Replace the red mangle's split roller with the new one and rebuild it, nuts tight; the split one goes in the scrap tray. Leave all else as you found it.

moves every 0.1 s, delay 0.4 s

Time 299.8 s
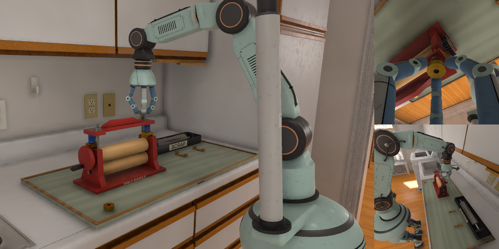C512 R461546541500600500595500470032t500476646i521512646m479512647e534468499

R500500500500444501500
R501501500499445501500
R500501500500445500500
R500501500500444500500
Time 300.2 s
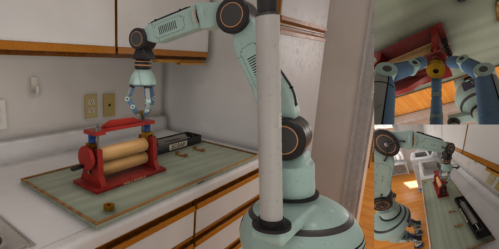C512 R461546541500600500599500514034t500475646i522512646m478512647e534468499

R500500500500444500500
R500500500499444500500
R500500500499444500500
R500501500500444501500
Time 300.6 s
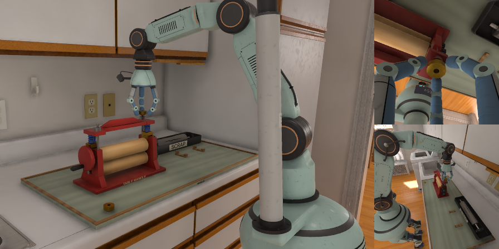C512 R461546541500600500565500576035t500474647i522512646m478512647e534468499

R500501500500444501500
R500500500500444500500
R500500501500444500500
R500501500500444500500
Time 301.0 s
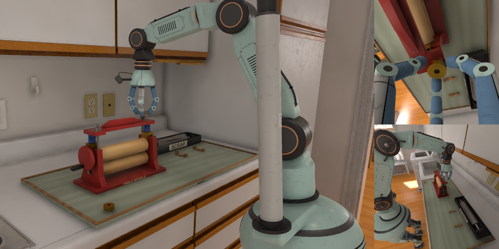C512 R461546541500600500487500599035t500474647i522512646m478512647e534468499

R500501500499445500500
R500500500499445500500
R500500500500444501500
R500500500500444501500
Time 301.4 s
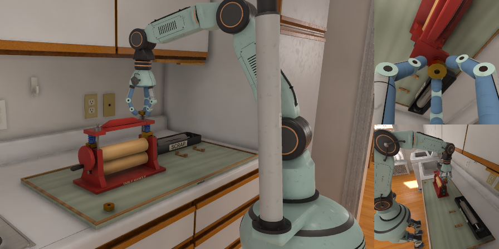C512 R461547541500600500412500548035t500474647i522512646m478512647e534468499

R500500500500444500500
R500500500500445500500
R500500500500444500500
R500500500500444500500
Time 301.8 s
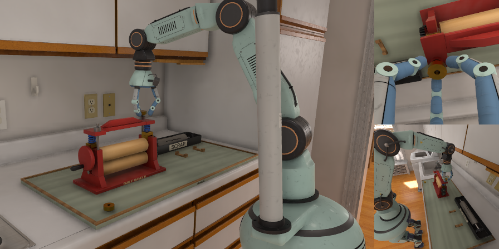C512 R461547541500600500403500478035t500474647i522512646m478512647e534468499

R500500500500445501500
R500500500500444501500
R500500500500444500500t500506500i496498500m505498500
R500500500500444500500
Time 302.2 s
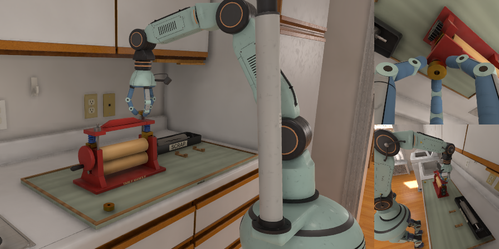C512 R461547541500600500461500408035t500474647i522512646m478512647e534468499

R500500500500448500500t500506500i496498500m505497500
R500500500500468500500t500506500i496498500m505497500
R500500499500489500500t500501499i496498500m501500499
Rt500503499i499500500m503499499
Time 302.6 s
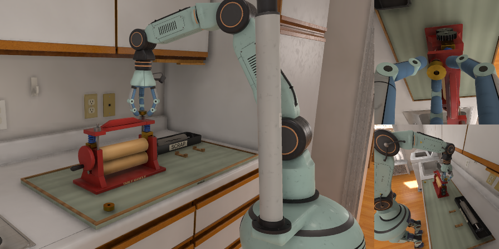C512 R461547541500600500543500410030t500477647i521511647m480512647e534468499

Rt500508496i493496496m509495495
R500500500500504500500t500514494i487493493m516491492
R500500500500523500500t500517492i482490490m520489489
R500500499500544500500t500514494i485492493m517490492
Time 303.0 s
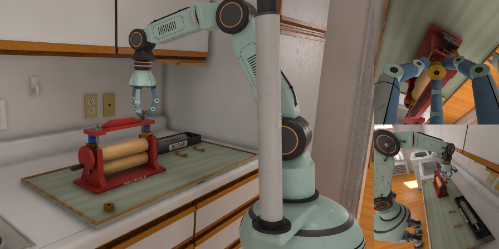C512 R461547541500600500574500433026t500479648i518510647m481511647e534468499

R500500499500554500500i485493492
R500500500500556500500t500514494i483494492m516488491
R500500500500555500500t500516493i481493491m517487490
R500500500500556499500
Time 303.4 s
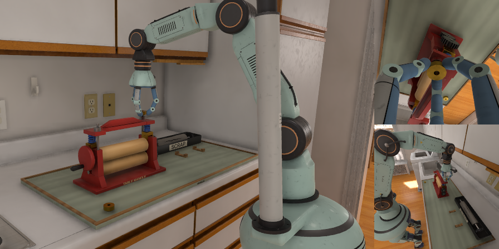C512 R461547541500600500556500417023t500481647i517508646m483511647e534468499

R500500500500555499500i481493490
R500500500500556500500t500515493m517486489
R500500500500556500500
R500500500500557499500
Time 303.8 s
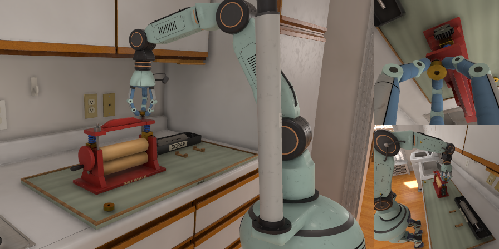C512 R461547541500600500487500401023t500481647i517508646m484511647e534468499

R499500500500556499500
R499500500501556500500
R500500501501556500500
R500500501500555500500
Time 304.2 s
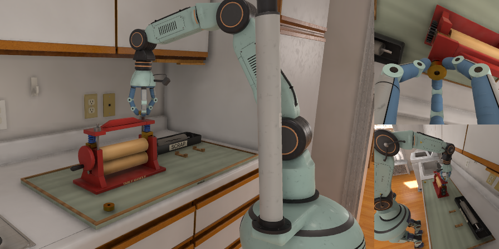C512 R461547541500600500412500452022t500481647i517509646m483511647e534468499

R500500501500555500500
R500500501500556500500
R500500501500556500500i481494490m517486490
R500500501500556499500
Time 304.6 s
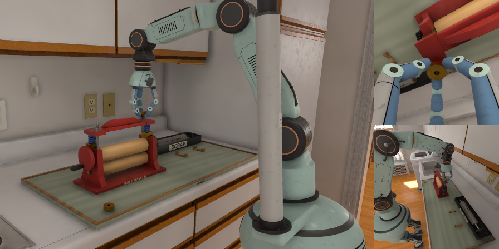C512 R461547541500600500406500533022t500481647i517509646m483510647e534468499

R501500501500557499500
R501500501500556500500
R501499501500556500500
R501499501500555500500
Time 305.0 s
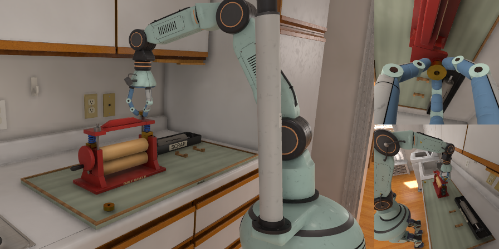C512 R461547541500600500461500592022t500481647i517509646m483510647e534468499

R501500501500556500500
R502500500501556499500
R502500500500556499500
R501500500500556500500t500512495i486495494m513489493
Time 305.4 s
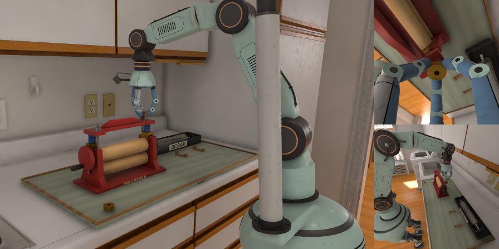C512 R460547541500600500542500591022t500481647i517509646m483510647e534468499

R501500500500555500500t500504498i495498498m505496498
R501500499500552499500t500499500i501500500m499500500
R501500499500533499500t500497500i503502500m497502500
Rt500496500i504503500m496502500
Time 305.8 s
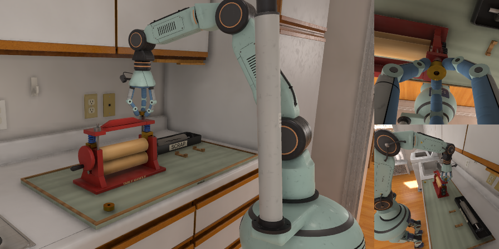C512 R460547541500600500595500530022t500481647i516509646m482510647e534468499

Rt500495499i504505500m496503499
Rm497502499
R500500500500496500500i501501500m499501499
R500500501500477500500t500500501
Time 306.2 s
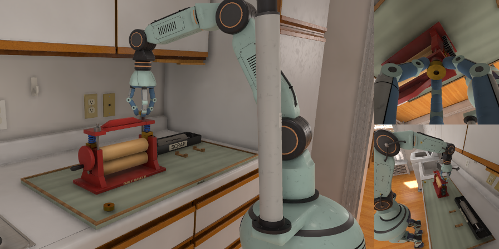C512 R461547541500600500595500470028t500478647i519509646m481511647e534468499

R500500500500456501500t500501500
R500500500500447501500
R500500500500445500500
R500500500500444500500
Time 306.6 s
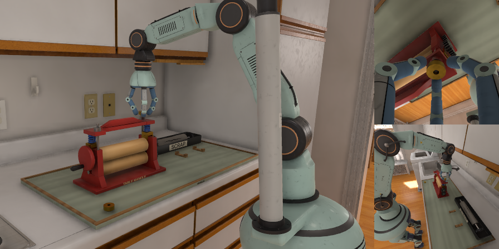C512 R461547541500600500597500476036t500474646i522513646m478513646e534468499

R499500500500444501500
R500500500500444501500
R500500500500445500500
R500500500500445500500
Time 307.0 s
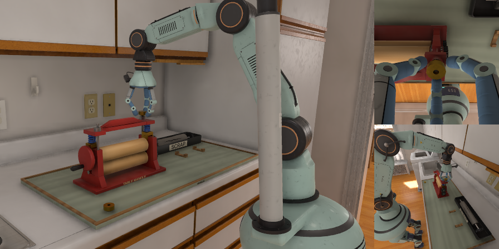C512 R461547541500600500585500552035t500475646i522512646m478513646e534468499

R500500500499444500500
R500500500499445500500
R500500500500443500500
R500500500500444501500
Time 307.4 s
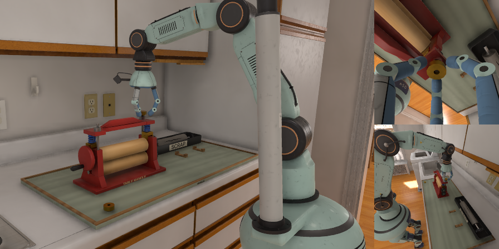C512 R461547541500600500518500598035t500475646i522512646m478513646e534468499

R500500500500444501500
R500500500500445500500
R500500500500445500500
R500500500500445500500
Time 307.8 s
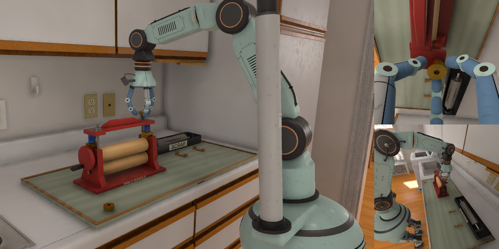C512 R461547541500600500439500579035t500475646i522512646m478513646e534468499

R500500500500444500500
R500500500500443500500
R500500500500444500500
R500500500500444500500
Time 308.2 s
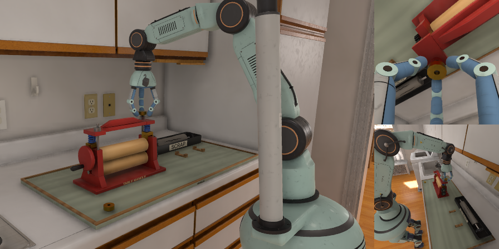C512 R461547541500600500400500509035t500475646i522512646m478513646e534468499

R500500500499445500500
R500500500499444500500
R500500500500444501500
R500500500500444501500
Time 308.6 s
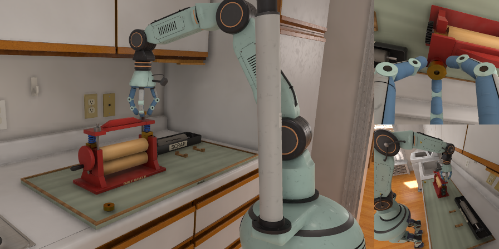C512 R461547541500600500427500431035t500475646i522512646m478513646e534468499

R500500500500444500500t500505500i496498500m503498500
R500500500500444500500
R500500500500449501500t500505500m503498500
R500500500500468501500t500500501i496498500m503498500
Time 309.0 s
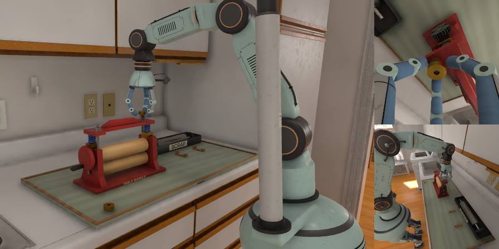C512 R461547541500600500502500400035t500475646i522512646m478513646e534468499

R500500500500488500500t500499500m503498501
Rt500500499i496498500m500501500
R500500500t500506498i496498498m504498498
R500500500500504500500t500511496i490494495m511495495
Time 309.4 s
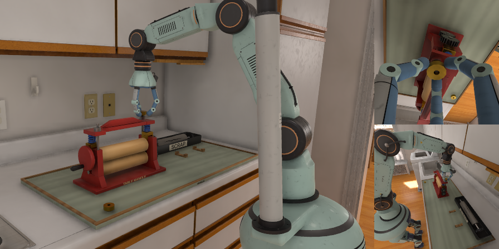C512 R461547541500600500571500429028t500479647i519511646m480511646e534468499

R500500500500523500500t500512496i488493494m513493494
R500500500500544500500i488493494
R501500500500554500500
R501500500500556499500t500511495i486492492m512493493
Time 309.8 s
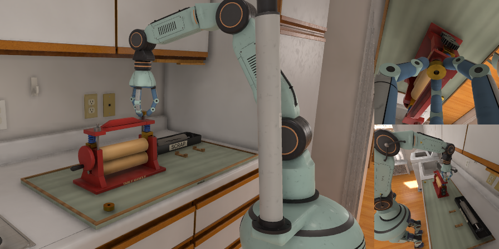C512 R461547541500600500574500432025t500479647i517510647m481510646e534468499

R500500500500556499500t500513494i484491491m514492492
R500500500500556499500t500514493i483490490m516491491
R501499499500556500500
R500499499500556500500
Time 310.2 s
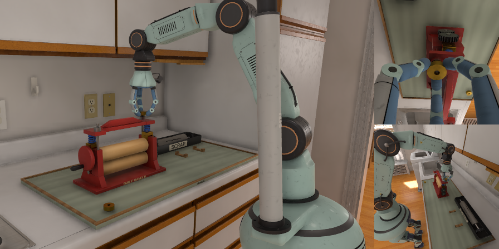C512 R461547541500600500519500402024t500480647i517510646m482510646e534468499

R500499500500556500500
R500499500500556499500
R500499500500556499500
R500499500501556500500
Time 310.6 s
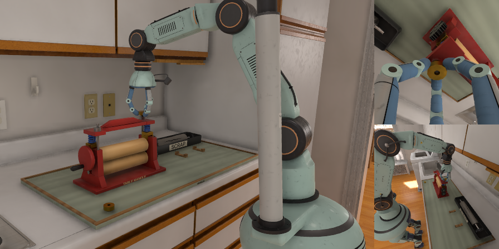C512 R461547541500600500440500420023t500481646i517510646m483510646e534468499

R500499500501557500500
R500499500500555500500
R500499500500556500500
R500499500500556500500
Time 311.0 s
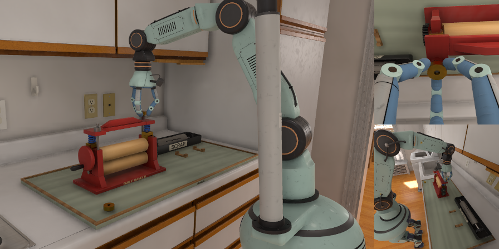C512 R461547541500600500400500492023t500481646i517510646m483510646e534468499

R500499500500556500500i482491490m515492492
R500499500500555499500
R500499501500556499500
R500499501500556500500
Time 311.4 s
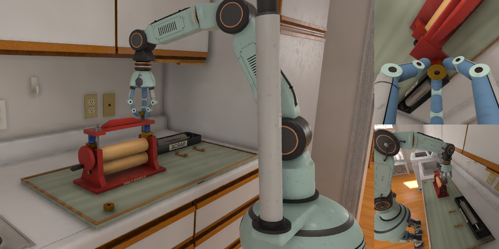C512 R461547541500600500427500569023t500481646i517510646m483510646e534468499

R500499500501556500500
R501499500501556500500
R501499501500556500500
R501499501500557500500
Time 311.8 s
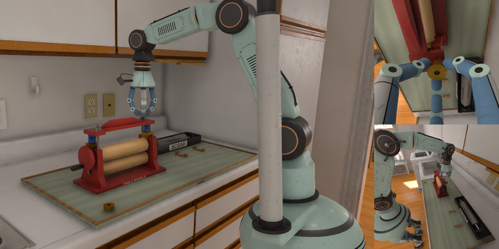C512 R461547541500600500501500600023t500481646i517510646m483510646e534468499

R501499500500555499500
R501499500500556499500t500511495i486493493m512495494
R501499500500556500500t500504498i495498498m504498498
R501499500500552500500t500499500i501500500m499500500
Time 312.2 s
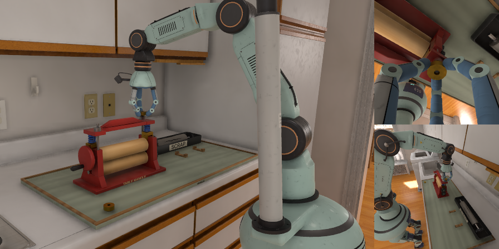C512 R461547541500600500575500566023t500481646i517510646m483510646e534468499

R501500500500533499500t500497500i503502500m497501500
Rt500497500i503502500m497502500
R500500500500502500500
Rm500501500
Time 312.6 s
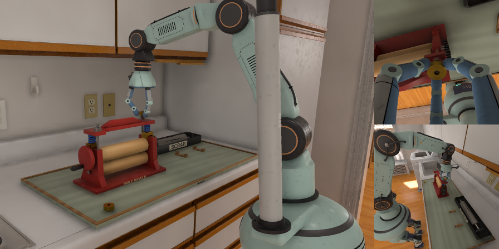C512 R461547541499600500599501489025t500480646i517510646m482510646e534468499

Rt500499500i501501500m499500500
R500500500500496500500t500499500i501501500m499500500
R500500500500476500500t500499500i501501500m499501501
R500500500500456500500t500499500
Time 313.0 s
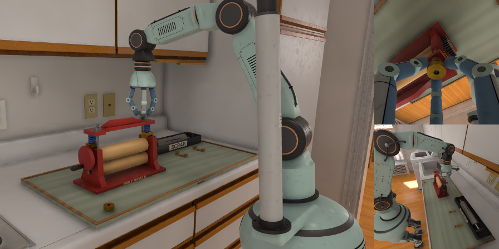C512 R461547541500600500595500469031t500476646i520512646m479512646e534468499

R500500500500447500500
R500500500500444501500
R500500500499444501500
R500500500500445500500
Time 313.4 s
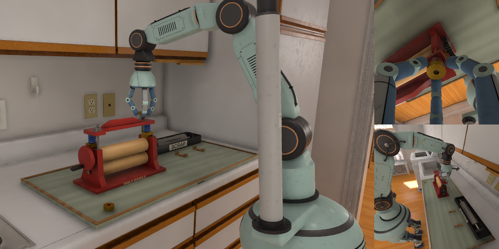C512 R461547541500600500600500493033t500475646i521512646m478512646e534468499

R500500500500445500500
R500500500500443500500
R500500500499444501500
R500500500499445500500
